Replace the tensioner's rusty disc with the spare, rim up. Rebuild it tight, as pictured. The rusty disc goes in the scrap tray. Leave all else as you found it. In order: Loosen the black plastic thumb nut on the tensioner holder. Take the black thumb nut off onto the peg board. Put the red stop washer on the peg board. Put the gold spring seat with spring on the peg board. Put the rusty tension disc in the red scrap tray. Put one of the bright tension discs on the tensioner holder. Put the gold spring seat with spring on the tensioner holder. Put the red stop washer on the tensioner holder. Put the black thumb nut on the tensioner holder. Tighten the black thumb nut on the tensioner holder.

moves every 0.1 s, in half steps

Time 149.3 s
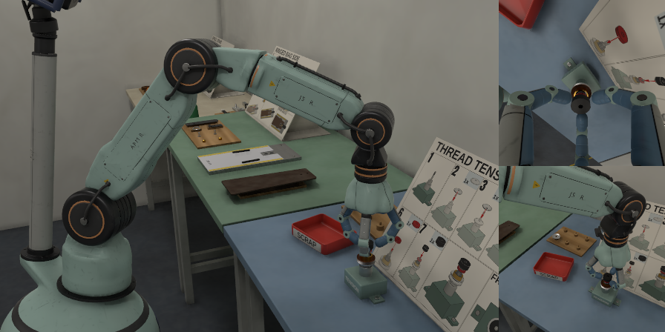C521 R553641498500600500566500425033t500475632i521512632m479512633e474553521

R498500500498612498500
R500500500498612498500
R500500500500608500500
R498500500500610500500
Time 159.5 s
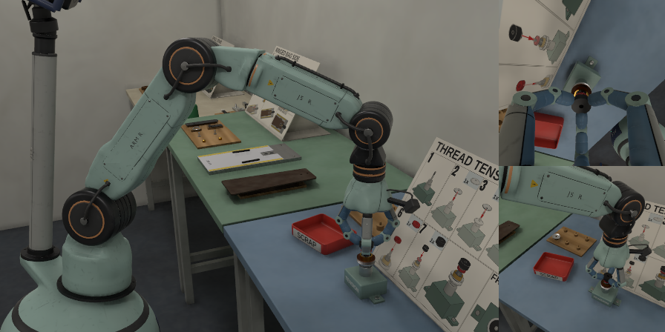C521 R553641498500600500409500459022t500479632i516509632m483509632e473553521

R500500498500394500500t500505498i493496496m508496496
R500498500500396500500t500505497i492496495m509496495
R502498500502398500500
R502500500502398500500
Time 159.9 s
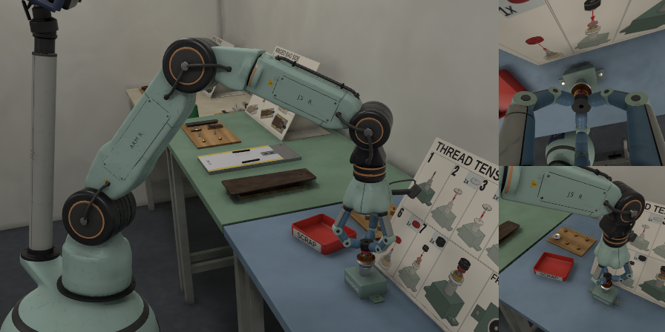C521 R553641498500600500464500407022t500480632i516509632m484509632e473553521

R502498500502396500500
R502498500500398500500
R500500500500396500500
R500498500502396500500
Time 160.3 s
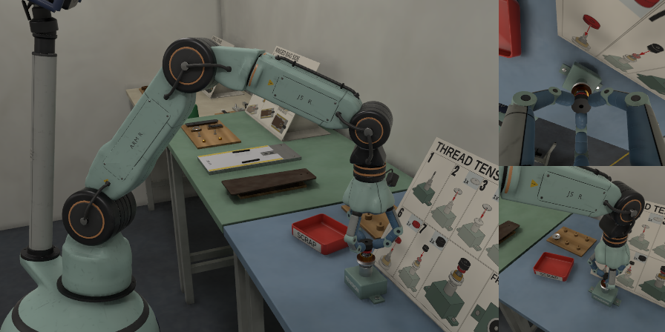C521 R553641498500600500540500408022t500480631i516509632m484508632e473553521

R500498500502396502500
R500500500500396500500
R500500500500396500500
R500498500502396500500
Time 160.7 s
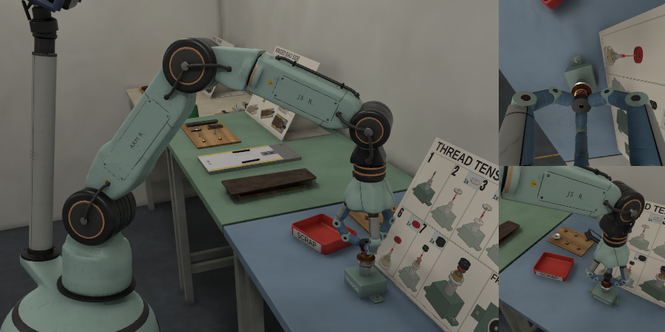C521 R553641498500600500593500463022t500480631i516509632m484508632e473553521

R500498502502398502500t500505497m509498495
R500498502500398500500
R500498500500394500500
R500498500502394500500
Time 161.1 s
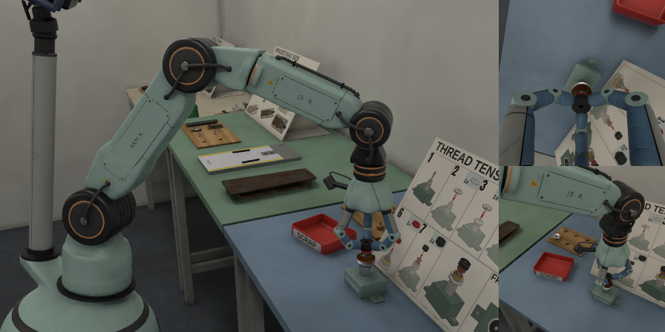C521 R553641498500600500592500539022t500480631i516509632m484509632e473553521

R500500500502398502500
R498498500500396500500
R498498500500396500500
R498498500500398500500
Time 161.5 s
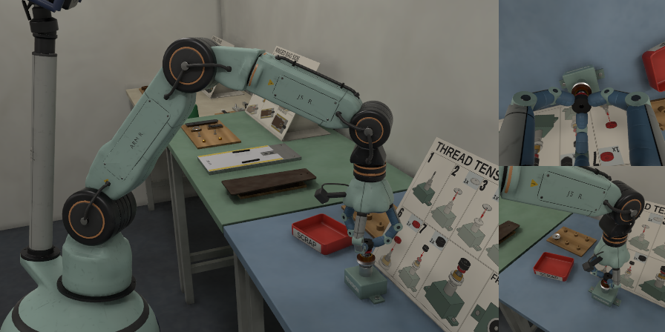C521 R553641498500600500538500593022t500480631i516509632m484509632e473553521

R500500500502396500500
R498498500502396500500
R498498500500398500500
R498498500500396500500
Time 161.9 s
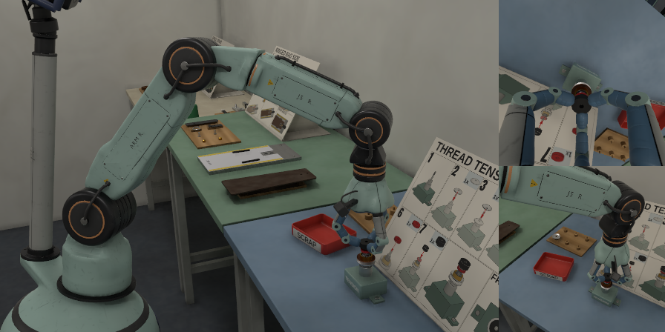C521 R553641498500600500462500593022t500480631i516509632m484509632e473553521

R498498500500394500500
R500500498500396500500
R500498498500422500500t500503499i496498498m505498498
Rt500499500i499500500m500499500
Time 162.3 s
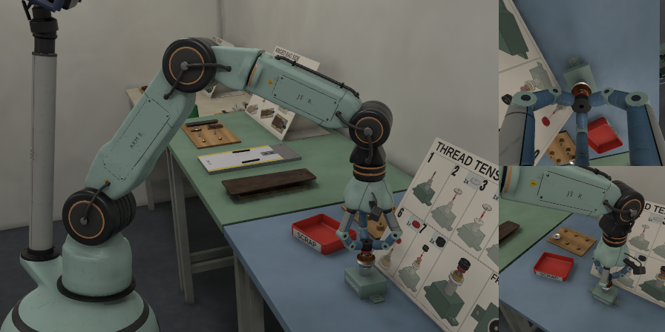C521 R553641498500600500414500551022t500480632i516510632m484509632e473553521

R500500500500518500500t500498500i502501500m498501500
R500500500500570500500t500496500i504502500m497502500
R500500502500600500500
R500500502498610500500
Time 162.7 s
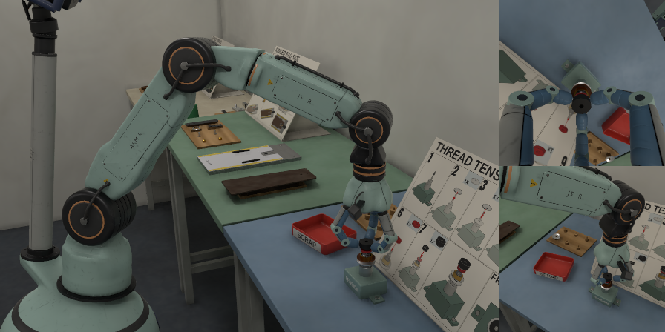C521 R553641498500600500453500588030t500476632i520511632m481511633e473553521

R500500500498610500500i502501500m498501500
R502500500500612500500m498501500
R502500500500610500500t500500501
R502500500498612500500t500500501
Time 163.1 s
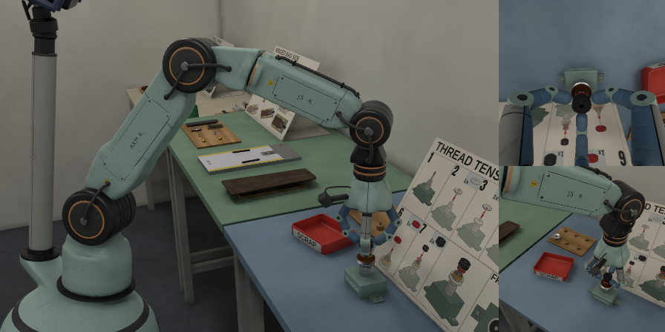C521 R553641498500600500534500594033t500475632i521512632m479512633e473553521

R500500500498608500500
R500500500500608500500
R500500500500610500500
R502500498498612500500
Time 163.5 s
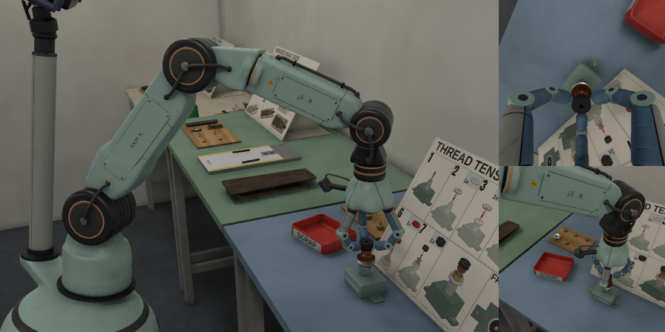C521 R553641498500600500592500539033t500475633i521512632m479512633e473553521

R500500498498612500500
R500500500500612500500
R500500500500612500500
R500500498498610500500
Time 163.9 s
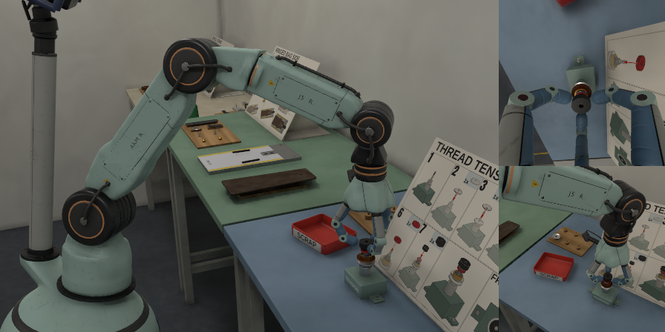C521 R553641498500600500590500457033t500475633i521512632m479512633e474553521

R500500498498610500500
R500500500498608498500
R500500500498608498500
R498500500500612500500
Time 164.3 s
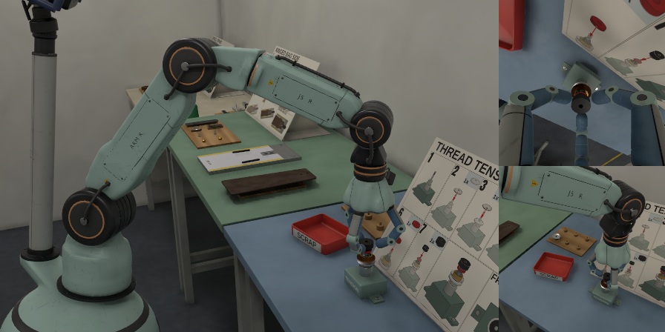C521 R553641498500600500530500405033t500475633i521512632m479512633e473553521

R498500500500610500500
R500500500500612500500
R500500500498610500500
R498500500498612500500
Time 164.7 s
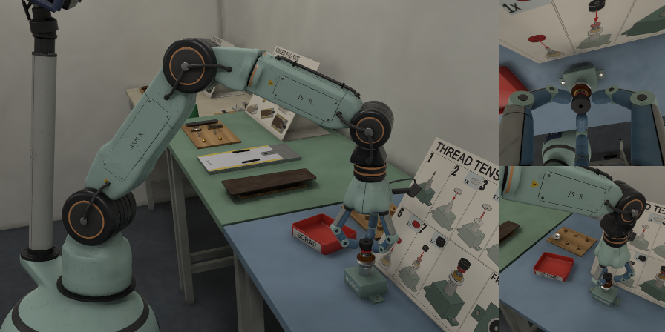C521 R553641498500600500449500414033t500475633i521512632m479512633e474553521

R498500500498612500500
R500500500498610498500
R500500500498612498500t500505500i496498500m504498500
R500500502500610500500
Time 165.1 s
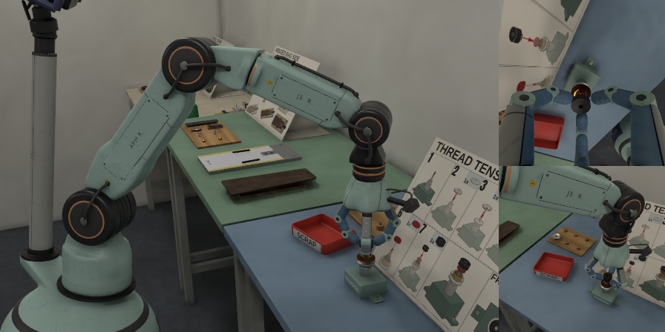C521 R553641498500600500402500479029t500478633i519511632m480511633e473553521

R500500502500586500500t500505500i496498500m504498500
R500500500500542500500t500499500i496498500m504497500
R498500500500510500500i500500501m504497500
Rt500501499i498499499m502499499
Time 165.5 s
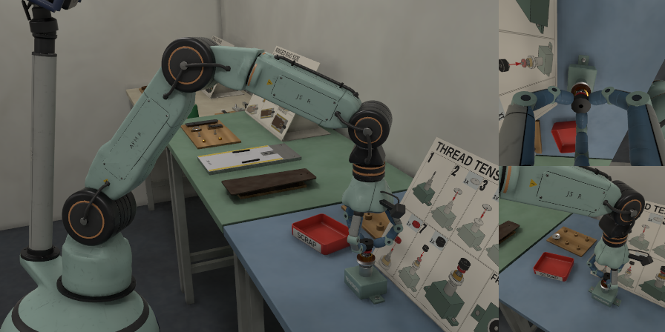C521 R553641498500600500400500508025t500478633i518510633m483509633e473553521

Rt500505497i495497496m505498496
Rt500506497i493497495m506497495
Ri493496496m506496496
R500500500
hold
Ri494497497
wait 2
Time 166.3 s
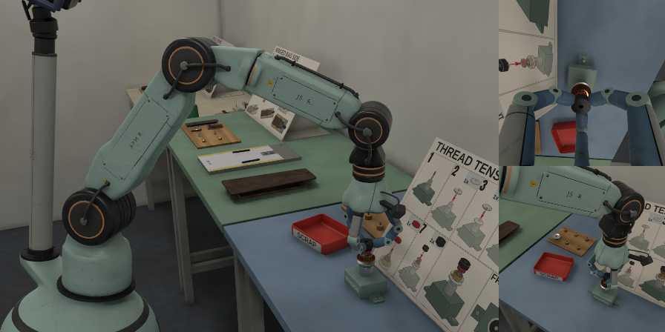C521 R553641498500600500400500508022t500480632i516509632m484509632e473553521

R500500500500458500500
R500500500500414500500
R500500500500398500500
R500500500500396500500t500506498i493496496m508496496
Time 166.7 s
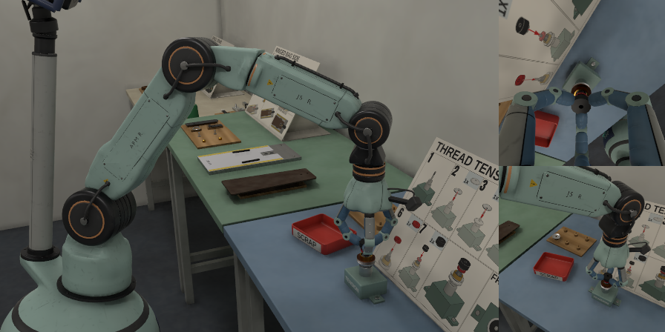C521 R553641498500600500409500459022t500480632i516510632m484509632e473553521

R500500500502396502500t500506497i492495495m509496495
R500500500502396502500
R502500500502396500500i491495495
R500500500500394498500t500506497
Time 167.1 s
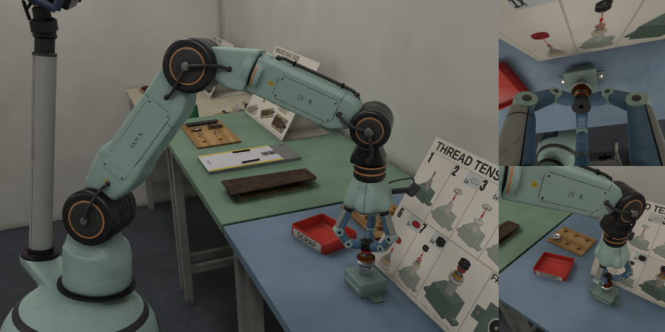C521 R553641498500600500474500404021t500480632i516510632m484509632e473553521

R500500500500396500500
R500500500502398500500
R500500500502396500500
R500500500500394500500
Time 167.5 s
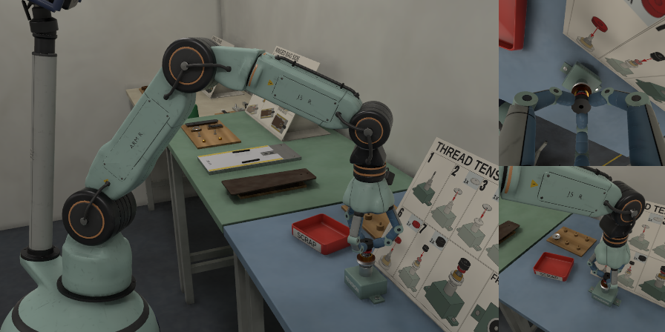C521 R553641498500600500549500413021t500480632i516510632m485509632e473553521

R500500500500396500500
R500500500502396502500
R500500500502398502500
R500500500500398500500
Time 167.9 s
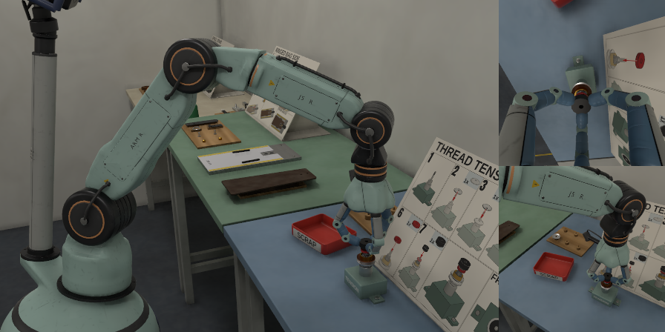C521 R553641498500600500596500472021t500480632i516510632m485509632e474553521

R500500500500396500500
R500500500502396500500
R500500500502396500500
R500500500500398500500
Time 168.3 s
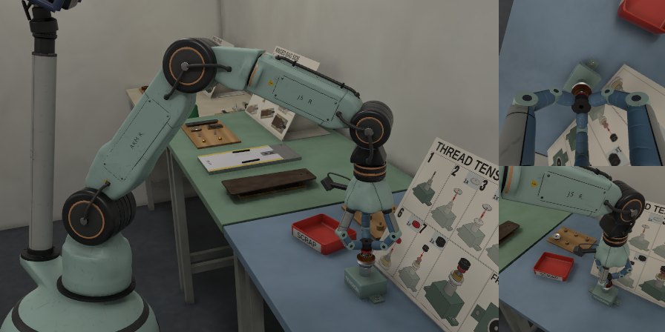C521 R553641498500600500588500547021t500480632i516510632m485509632e473553521

R500500500500396500500
R500500500502396500500
R500500500502396500500
R500500500500396500500
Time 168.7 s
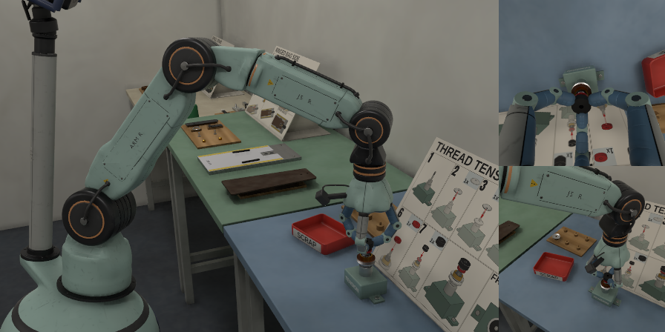C521 R553641498500600500530500595021t500481632i516510632m485509632e473553521

R500500500500396500500
R500500500500394500500
R500500500500396500500
R500500500502398502500
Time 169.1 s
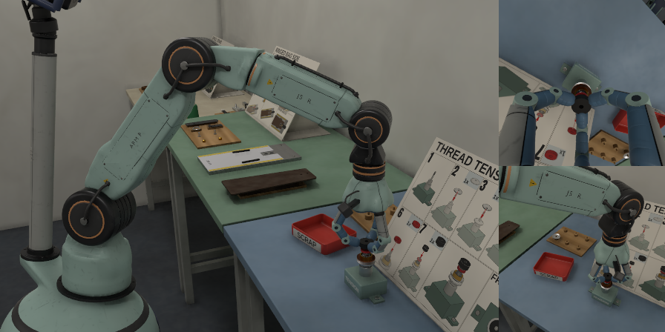C521 R553641498500600500453500588021t500480632i516510632m485509632e473553521

R500500500502398502500
R500500500500404500500t500505497i494496496m506497496
R500500500500440498500t500502499i498498499m502499499
R500500500500488500500t500499500i501500500m499500500
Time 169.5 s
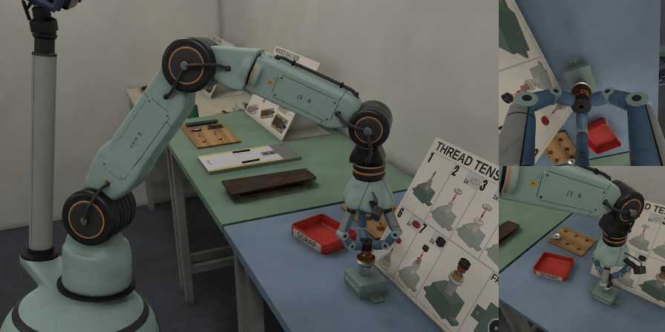C521 R553641498500600500414500552023t500480632i517510632m484510632e473553521

R500500500500544500500t500497500i502502500m497501500
R500502502500588500500t500495500i504502500m496502500
R500502502500608500500
R500500500498610500500t500498500i502501500m497502500
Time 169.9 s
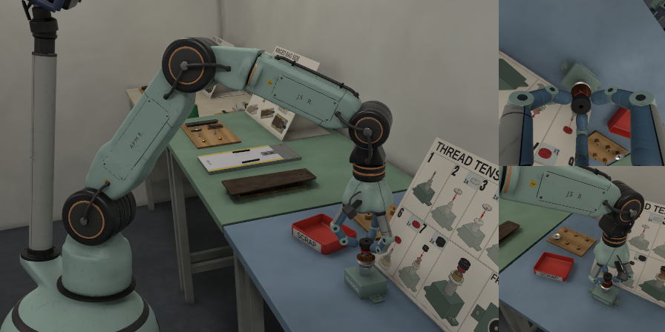C521 R553641499500600500463500593031t500475632i520512632m480512632e473553521

R502500500498610500500i501501500
R502500500500612500500
R502500500500612500500i501500500
R500500500498612500500i501500500
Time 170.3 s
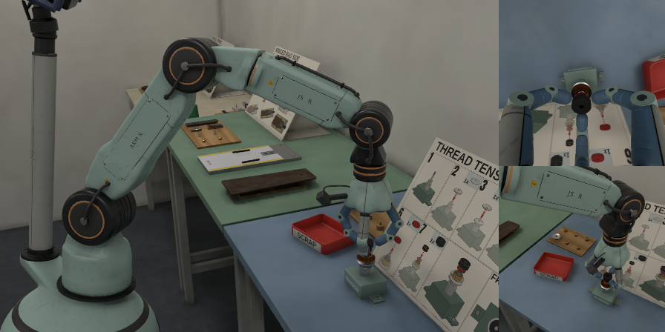C521 R553641498500600500544500590033t500475632i521512632m479513632e473553521

R500500500498612500500
R500500500500610500500
R502500498500610500500
R502500498500612500500
